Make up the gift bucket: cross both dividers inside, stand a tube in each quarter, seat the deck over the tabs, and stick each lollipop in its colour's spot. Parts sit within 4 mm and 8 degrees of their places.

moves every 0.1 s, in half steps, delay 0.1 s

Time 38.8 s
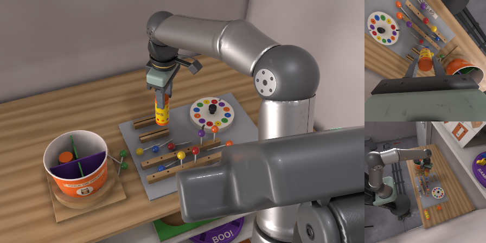C547 R488674428501600500463500407038e541589360

R402492433
R402494433e470504498
R402496433
R404498433
R411500436
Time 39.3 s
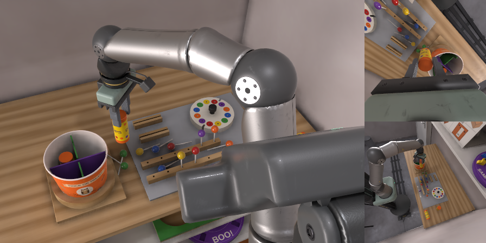C547 R461672409501600500463500407038e531591359

R423502448
R446504463
R467502476
R485500489
hold
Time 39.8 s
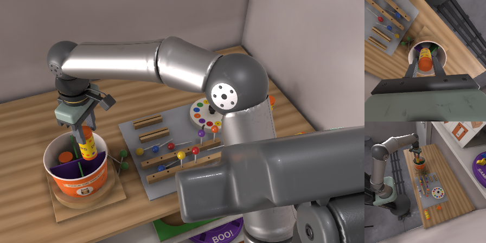C547 R446673398500600500463500407038e524593359

hold
hold
hold
R500512500
R500526500
R500548500
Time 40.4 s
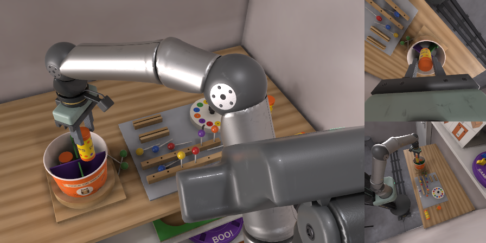C547 R445674398500600500463500407038e524593360

R502566500
R500578500
R500580500
R500580500
R500576500
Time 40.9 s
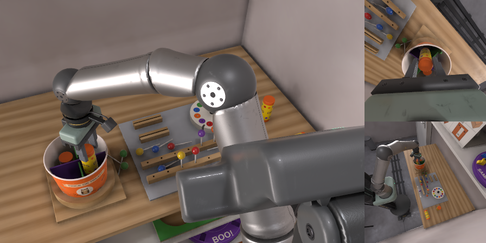C547 R445694398500600500463500407038e520598365

R500564500
R500546500
R502528500e497510514
R502514500
R500506500
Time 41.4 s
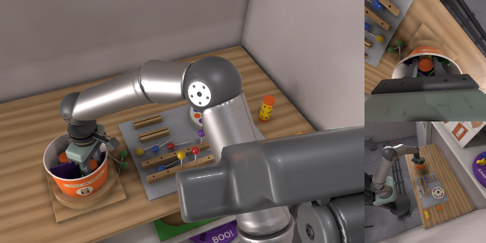C547 R446708398500600500463500407038e517602369

hold
hold
hold
R500502500500500500510
R500502500500500500505
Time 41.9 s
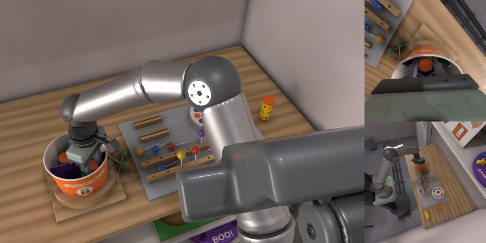C547 R446708398501600500463501407045e517602369

hold
R500498500
R500492500
R500484500
R500466500
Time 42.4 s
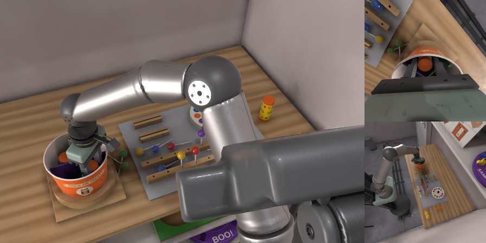C547 R446706398501600500463500407043e517601368

R500446500
R506436502500502500500
R516434509500506500500
R537446522500510500500
R560468533498516500500
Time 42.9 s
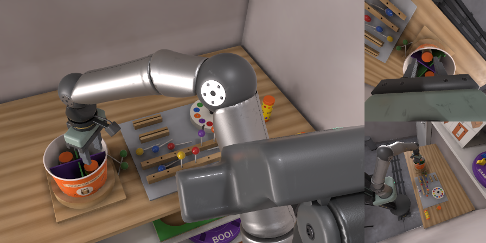C547 R448692399500600500460501408043e522597364

R580488544500522500500
R595500551500526500500
R601508553500528500517
R603510557500528500500
R601510557500528500500
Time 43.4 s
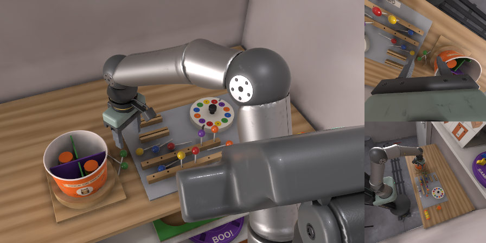C547 R475690414500600500438500421060e535591360

R601510555500530500500
R601510555500528500500e536500508
R601508555500528498500e537504512
R603510557500528498500
R603508557500528500500
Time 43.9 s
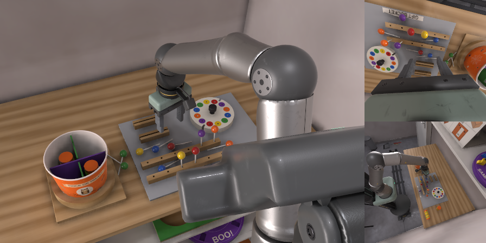C547 R501693428500600500421500439060e543590362

R601508555500528500500
R601510555500528500500
R601510555500528500500
R601508555500528500500
R601510555502528498500
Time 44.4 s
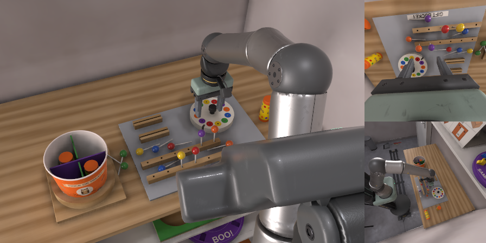C547 R529695444499600499407499463060e552593367

R601510557502528498500
R601508557500528500500
R603510555500528500500
R601510555500528500500
R601510555500530500500
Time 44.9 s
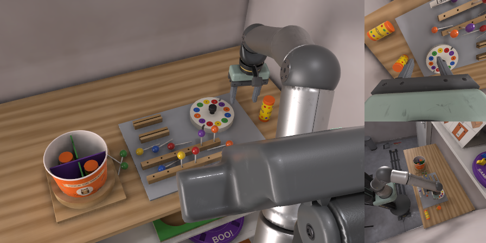C547 R560698461500600499400500492060e562602379

R595514551502528500500e540542538
R580520544502522500500
R560526533500516498500
R535532520500510498500
R516528509
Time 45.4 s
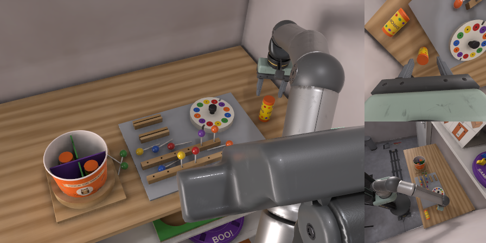C547 R579703472500600499401500510060e569612387

R506520504502502500500
R500514502
hold
hold
hold
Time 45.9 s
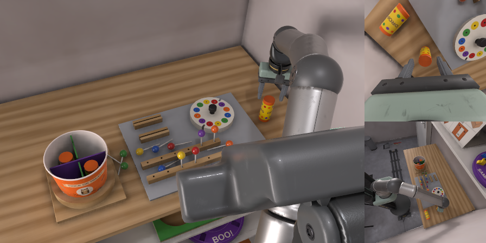C547 R580707472500600500401500512060e570615389

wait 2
R500512500
R502524500
R502530500
R500526498500500500474
R500514498
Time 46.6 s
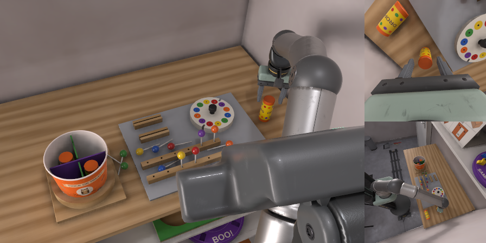C547 R580712472500600500401500512060e570616391

R500504500
hold
hold
R500490500500500500495
R500476500
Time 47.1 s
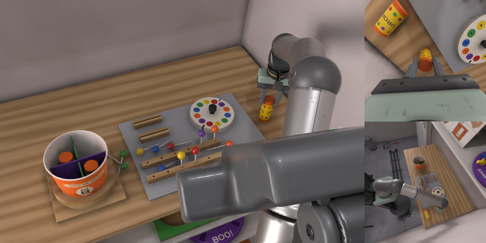C547 R580713472500600500401500512038e570616391

R500452500
R500434500
R500418500
R498410500
R490414495
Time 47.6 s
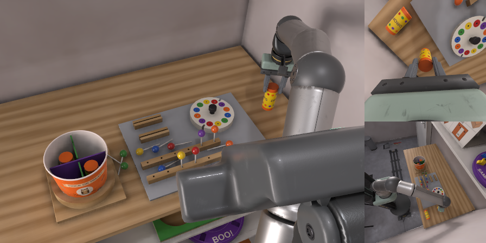C547 R580694472500600500401500512038e569610386

R477424487
R455442476500502500500
R432462463500504500500
R412478454498504500500
R401488449498504500500
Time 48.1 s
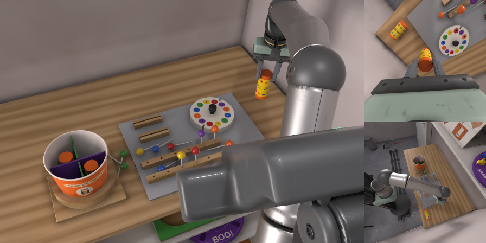C547 R565680464500600500401500514038e562600376

R397492445500506500500
R397492443500506500500e468466454
R397492445500504500500
R397494445500504502500
R393492443498506502500
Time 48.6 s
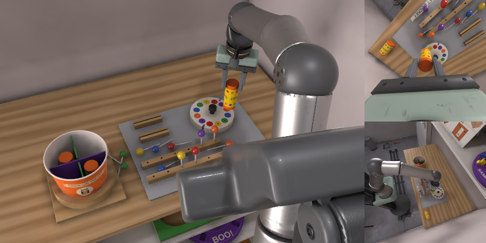C547 R536678449500600501402500519038e552591364

R395492445498506500500
R397492445500504500500
R397490443500504500500
R395492445500506500500
R395494447500506500500
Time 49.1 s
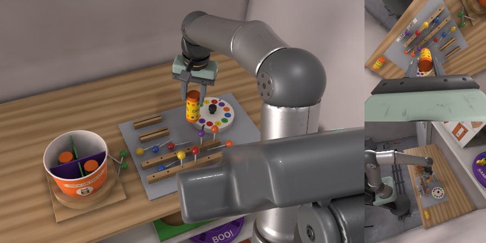C547 R508676433500600500403500524038e543587355

R397492445500504502500
R397490443500504502500
R397492445498506500500
R395492445498506500500
R395492445500504500500
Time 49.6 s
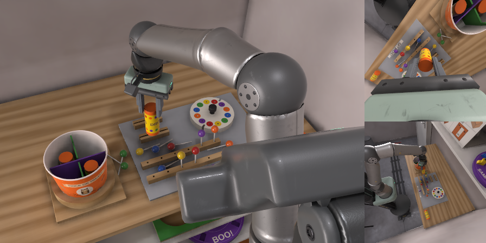C547 R479674417500600500404500529038e534587352

R397492445500504500500e468508504
R397494445500504500500e464512508
R397494445500506502500e458514506
R393496443500506502500
R395498445500504500500
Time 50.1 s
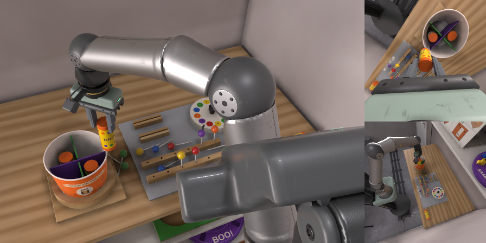C547 R450672402500600500406500534038e523591353

R407502451500504500500
R420504458500504502500
R442502469
R465502482500502500500
R484500491
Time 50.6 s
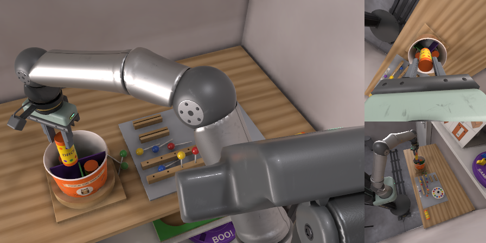C547 R431673392500600500407500536038e512596354

hold
hold
hold
hold
R502510500
R502526500
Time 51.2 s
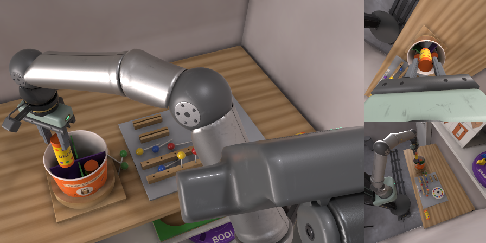C547 R430673391500600500407500537038e511596354

R500548502
R500566500
R500578500
R500580500
R500580500
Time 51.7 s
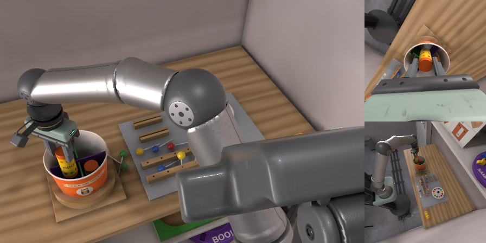C547 R430689391500600500407500537038e507600357

R500576498e485522523
R500562500
R500546500
R500528500
R500516500
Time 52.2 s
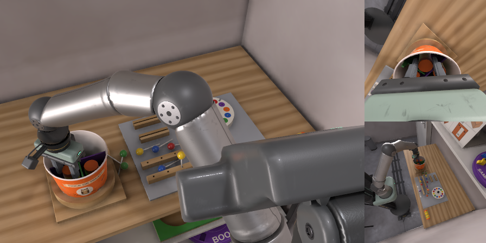C547 R430707391500600500407500537038e503605361

hold
hold
hold
R500500500500500500510
R500500500500500500505
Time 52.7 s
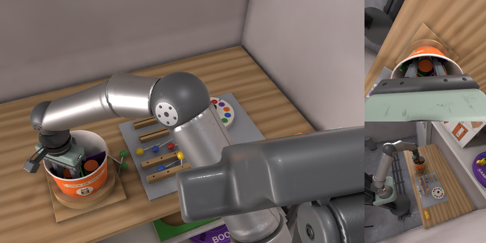C547 R430708391500600500407500537039e503605362

hold
hold
R500494500
R500482500
R502462500
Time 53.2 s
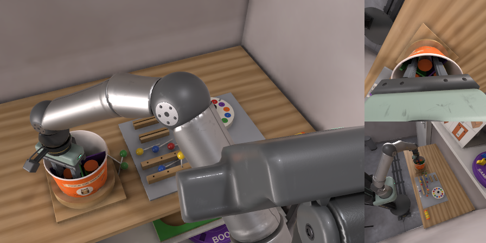C547 R430707391500600500407500537043e503605361

R502440500
R510432503500502500500
R526434509500504500500
R553452517500506500500
R579478524498510500500
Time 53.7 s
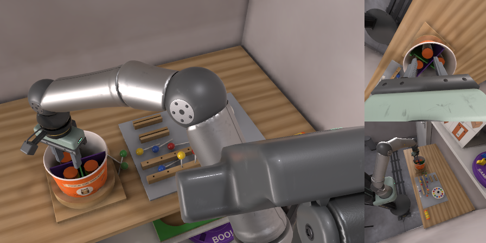C547 R437690393500600500408500539043e512597357

R596496531498512502500
R606506535500512502500
R612512534500514500519
R614514534498514500500
R614514536498514500500
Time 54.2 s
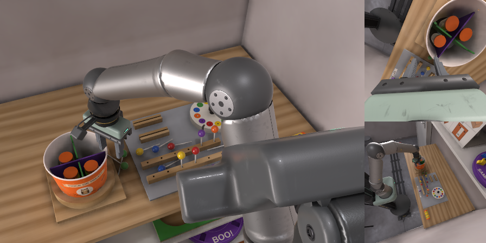C547 R466692402498600499414499551062e528589353

R616514536500514500500
R614516536500514500500
R614516534498514500500
R614516534498514500500
R616518536500514500500e538496506
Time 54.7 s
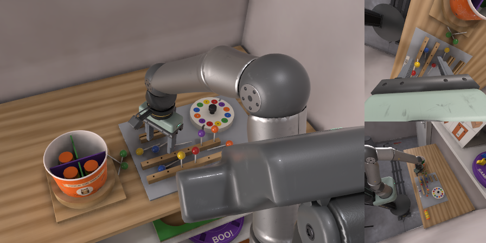C547 R494696411497600498421499561062e537586350

R616516536500514500500
R616516536498514500500
R614516536500514500500
R614518536500514500500
R614518534498514500500
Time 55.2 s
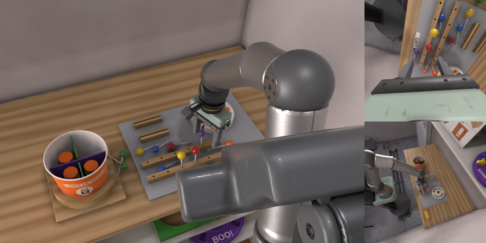C547 R530701423496600498430499572062e548586354

R614516534498514500500
R614516536500514500500
R614516534500514500500
R614516536498514500500
R612516536498514500500
